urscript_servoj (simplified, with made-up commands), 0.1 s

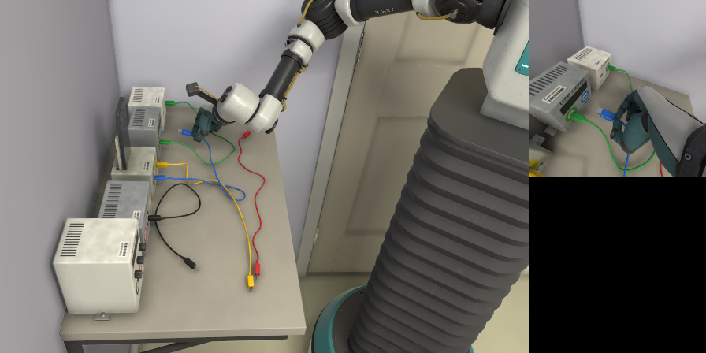R joints -34 63 91 21 -80 169, 198 -687 49, 28 -34 -90, -79 -61 -1, 0, tips 17 37 106, 19 52 108, 7 44 66, -10 42 59, -21 41 53. Torso joints 457. Base. Camera 991 -64 786, -68 -35 -65, -52 85 9
servoj([-0.5933, 1.0912, 1.5968, 0.3741, -1.4010, 2.9469])
rq_move(255)
set_thumb([0.017, 0.037, 0.106])
set_index([0.019, 0.052, 0.108])
set_middle([0.007, 0.044, 0.066])
set_ring([-0.010, 0.042, 0.059])
set_little([-0.021, 0.041, 0.053])
set_torso([0.457])
set_base([0.000, 0.000, 0.0000])

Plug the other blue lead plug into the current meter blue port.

servoj([-0.4701, 1.0460, 1.4413, 0.4432, -1.4174, 2.8008])
set_thumb([0.018, 0.040, 0.104])
set_index([0.020, 0.048, 0.106])
set_middle([0.007, 0.044, 0.067])
set_ring([-0.010, 0.041, 0.060])
set_little([-0.021, 0.040, 0.054])
